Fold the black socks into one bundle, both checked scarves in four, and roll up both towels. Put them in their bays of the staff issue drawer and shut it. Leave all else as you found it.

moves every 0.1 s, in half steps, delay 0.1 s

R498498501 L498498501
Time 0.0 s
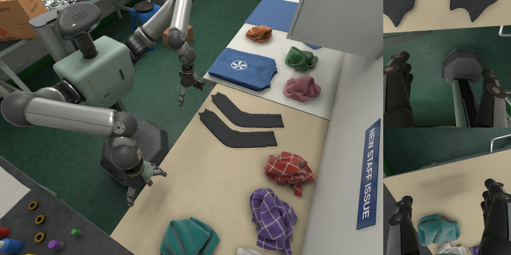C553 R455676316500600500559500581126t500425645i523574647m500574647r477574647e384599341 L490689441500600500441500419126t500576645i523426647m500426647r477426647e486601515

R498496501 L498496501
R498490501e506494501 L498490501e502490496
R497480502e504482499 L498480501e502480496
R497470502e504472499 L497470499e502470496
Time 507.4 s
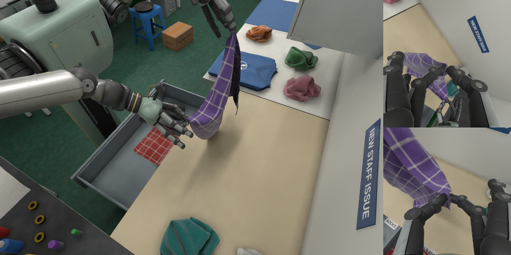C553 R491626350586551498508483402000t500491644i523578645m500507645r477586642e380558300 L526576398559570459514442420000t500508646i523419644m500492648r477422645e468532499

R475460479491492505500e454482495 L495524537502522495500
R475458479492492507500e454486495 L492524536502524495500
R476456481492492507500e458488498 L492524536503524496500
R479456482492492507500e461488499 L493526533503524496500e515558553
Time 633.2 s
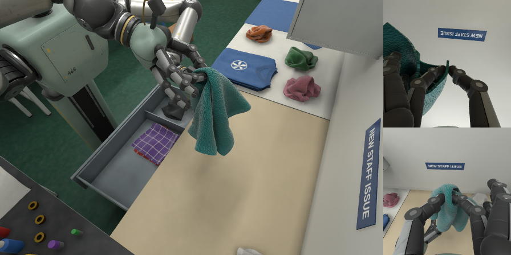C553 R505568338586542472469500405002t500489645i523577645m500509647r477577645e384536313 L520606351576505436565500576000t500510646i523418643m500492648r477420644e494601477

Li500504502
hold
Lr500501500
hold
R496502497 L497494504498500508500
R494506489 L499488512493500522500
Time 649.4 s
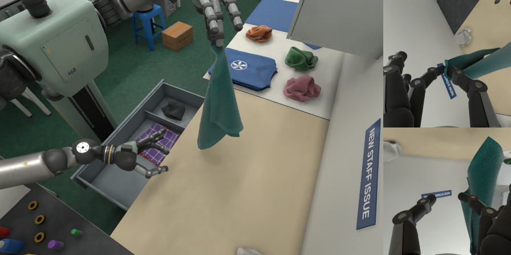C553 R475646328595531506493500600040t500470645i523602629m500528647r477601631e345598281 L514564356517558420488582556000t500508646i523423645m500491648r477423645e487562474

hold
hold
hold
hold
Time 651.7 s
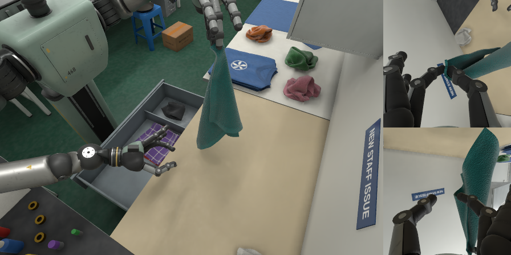C553 R482643330594527521479499598034t500473644i523602629m500524646r477600632e350596281 L514563356517558420488582556000t500508646i523423645m500491648r477423645e487562474

R548478518502470492500i500501499r500504496
R548478518502470492500r500504496
R548478518505470493500m500501500
R550478517505470493500
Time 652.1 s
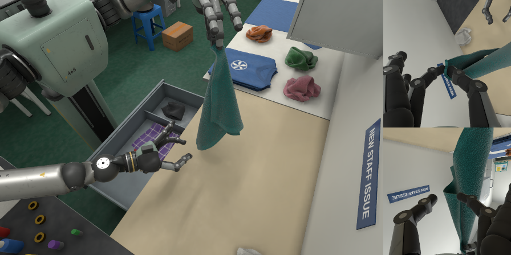C553 R492639334588521542457498590035t500473645i523602629m500526647r477599633e359596281 L514564356517558420488582556000t500508646i523423645m500491648r477423645e487562474

R550478517504470491500r500504496
R550478517504470491500
R548478518504472491500
R548478518502470492500
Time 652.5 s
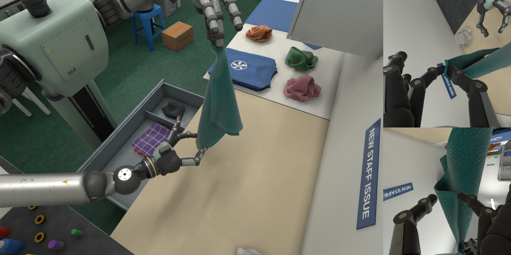C553 R503634338577514562437498578036t500472645i523603629m500526647r477598633e373597284 L514564356517558420488582556000t500508646i523423645m500491648r477423645e487562474

R543480518503472494500r500504496
R526488511503484496500
R507494505
hold
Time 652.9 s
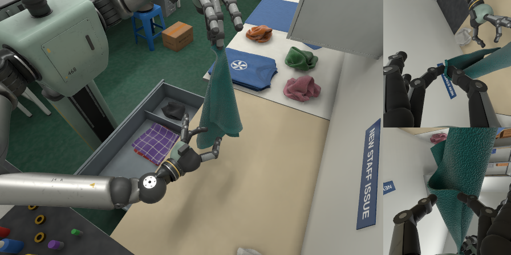C553 R512631341564509576424500565036t500472645i523603629m500526647r477598633e387600288 L514564356517558420488582556000t500508646i523423645m500491648r477423645e487562474

Rr500504496
hold
hold
hold
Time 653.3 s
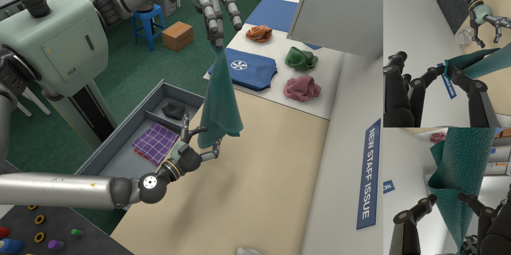C553 R511631341565509576424500565036t500472645i523603629m500526647r477598633e386600288 L514563356517558420489582556000t500508646i523423645m500491648r477423645e487562474

Rr500504496
hold
hold
hold
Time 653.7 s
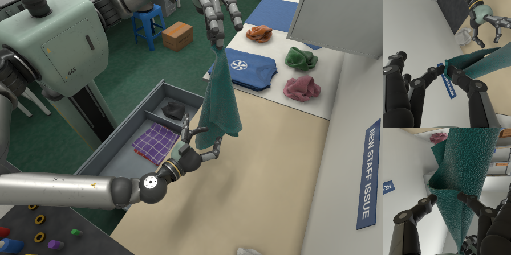C553 R511631341565509576424500565036t500472645i523603629m500526647r477598634e387600288 L514564356517558420488582556000t500508646i523423645m500491648r477423645e487562474

Rr500504496
hold
hold
hold
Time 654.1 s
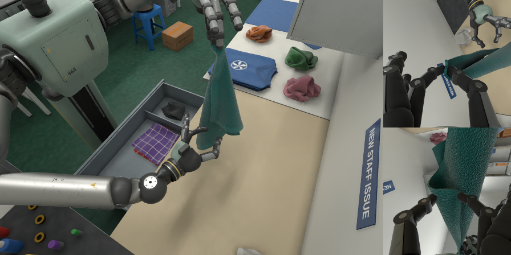C553 R511631341565509576424500565036t500472645i523603629m500526647r477597634e386600288 L514564356517558420488582556000t500508646i523423645m500491648r477423645e487562474

hold
Rr500504497
hold
hold
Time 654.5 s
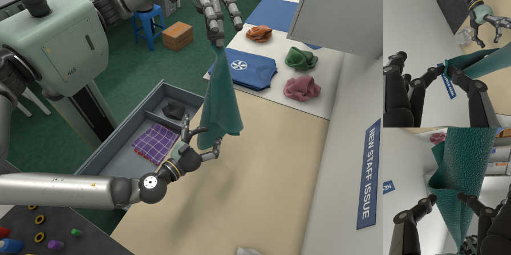C553 R511631341565509576424500565036t500472645i523603629m500526647r477597634e386600288 L514564356517558420488582556000t500508646i523423645m500491648r477423645e487562474

Rr500504496
hold
Rr500504497
Rr500503498
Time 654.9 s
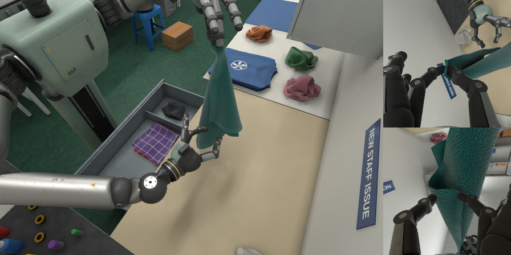C553 R511631341565509576424500565036t500472645i523603629m500526647r477599632e386600288 L514564356517558420488582556000t500508646i523423645m500491648r477423645e487562474

Rr500504497
Rr500501499
hold
hold
R504504503
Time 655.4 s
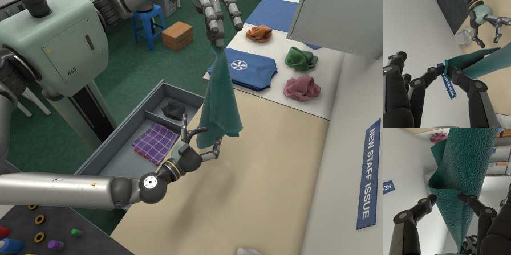C553 R511631341565509576424500565036t500472645i523603629m500526647r477602629e386600288 L514564356517558420488582556000t500508646i523423645m500491648r477423645e487562474

R511510503
R514512504
R514510506
R512508510
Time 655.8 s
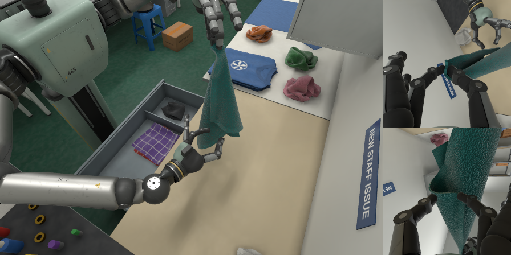C553 R514633341565509576424500565036t500472645i523603629m500526647r477602629e389601290 L514564356517558420488582556000t500508646i523423645m500491648r477423645e487562474

R510504510
R512500514
R514498518
R516498521e525498514
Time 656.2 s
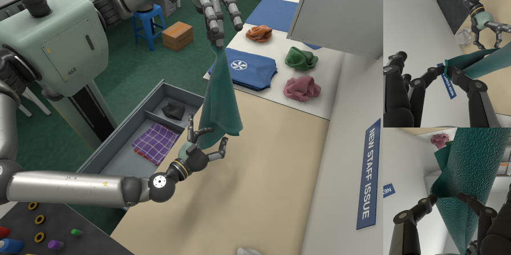C553 R517634343564509576424500565036t500472645i523603629m500526647r477602629e392602291 L514564356517558420488582556000t500508646i523423645m500491648r477423645e487562474

R515498524
R513498525
R512498523
R509498518
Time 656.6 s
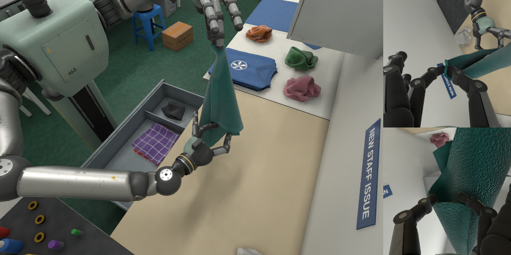C553 R520634348565509576424500565036t500472645i523603629m500526647r477602629e396602294 L514564356517558420488582556000t500508646i523423645m500491648r477423645e487562474

R507498512
R502494508
R500488504
R499480503
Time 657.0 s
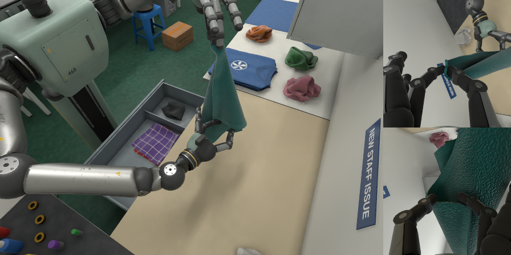C553 R522634351565509576424500565036t500472645i523603629m500526647r477602629e398602295 L514564356517558420488582556000t500508646i523423645m500491648r477423645e487562474

R497476504
R497470504
R497468504
R496480502
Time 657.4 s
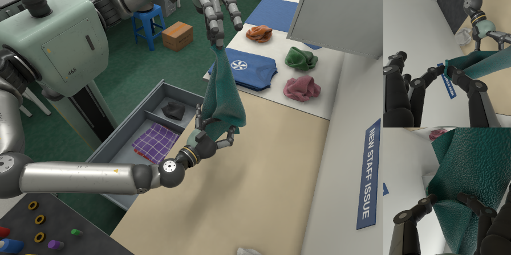C553 R522629351565509576424500565036t500472645i523603629m500526647r477602629e398600294 L514563356517558420488582556000t500508646i523423645m500491648r477423645e487562474

R498492501
L498498501
R498498501
hold
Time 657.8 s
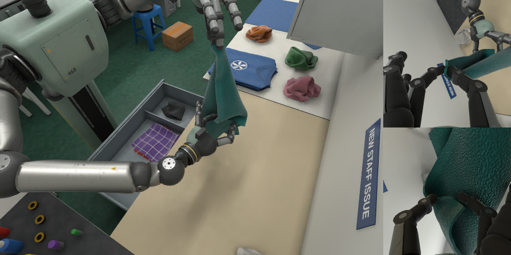C553 R522627351565509576424500565036t500472645i523603629m500526647r477602629e397599294 L514563356517558420488582556000t500508646i523423645m500491648r477423645e487562474

hold
hold
R496498500
hold
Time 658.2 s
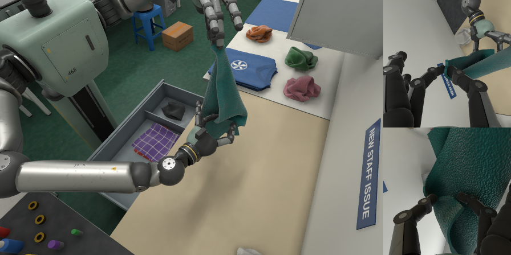C553 R522627351565509576424500565036t500472645i523603629m500526647r477602629e397599294 L514563356517558420488582556000t500508646i523423645m500491648r477423645e487562474

hold
hold
hold
hold
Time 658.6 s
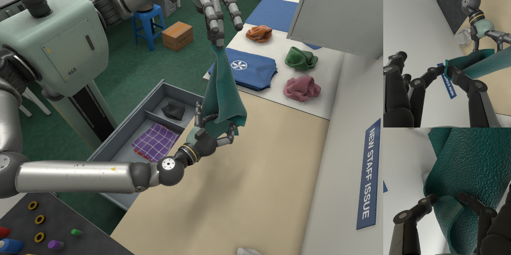C553 R522627351565509576424500565036t500472645i523603629m500526647r477602629e397599294 L514563356517558420488582556000t500508646i523423645m500491648r477423645e487562474

hold
hold
hold
hold
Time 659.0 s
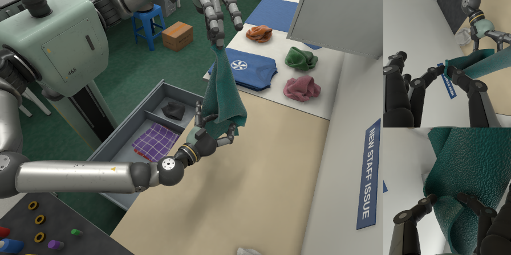C553 R522627351565509576424500565036t500472645i523603629m500526647r477602629e397599294 L514563356517558420488582556000t500508646i523423645m500491648r477423645e487562474

hold
hold
hold
hold
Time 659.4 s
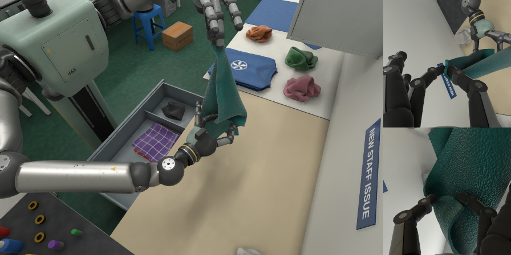C553 R522627351565509576424500565036t500472645i523603629m500526647r477602629e397599294 L514563356517558420488582556000t500508646i523423645m500491648r477423645e487562474

hold
hold
hold
hold
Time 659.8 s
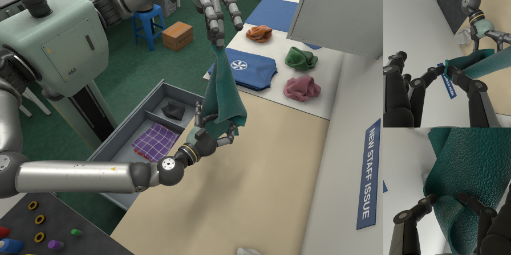C553 R522627351565509576424500565036t500472645i523603629m500526647r477602629e397599294 L514563356517558420488582556000t500508646i523423645m500491648r477423645e487562474

hold
R491498500
R485498497
R484496495
R486496499
R489498501
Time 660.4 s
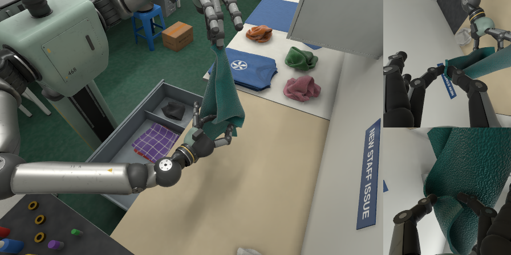C553 R520627350565509576424500565036t500472645i523603629m500526647r477602629e395598293 L514563356517558420488582556000t500508646i523423645m500491648r477423645e487562474

R492498502t500501500m500498500
R494494501t500503500m500495499
R496488502t500509498i500496504m500485496r500497503
R497484504t500516495i500494505m500477491r500494505
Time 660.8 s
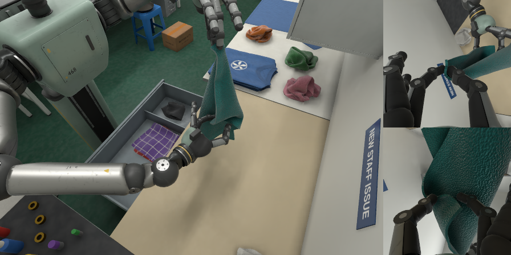C553 R519627350565509576424500565034t500473645i523603629m500525647r477602629e394598292 L514563356517558420488582556000t500508646i523423645m500491648r477423645e487562474

R497482504i500494505m500481493r500494505
R499488503t500508498i500494505m500492498r500494505
Rt500502501i500494505m500502503r500494505
Rt500499502i500493505m500505504r500494505
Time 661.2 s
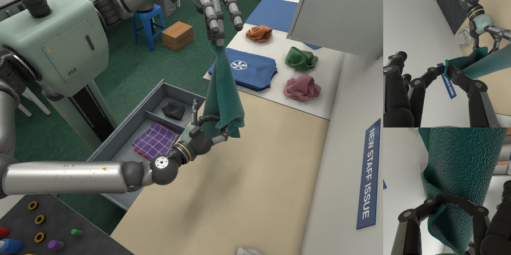C553 R519624350565509576424500565001t500486641i523597634m500505640r477597634e393597292 L514563356517558420488582556000t500508646i523423645m500491648r477423645e487562474

Ri500496503m500505503r500496503
Rt500499502i500499500m500504503r500499500
Rt500499501m500504502r500504497
Rt500499501i500503498r500506496
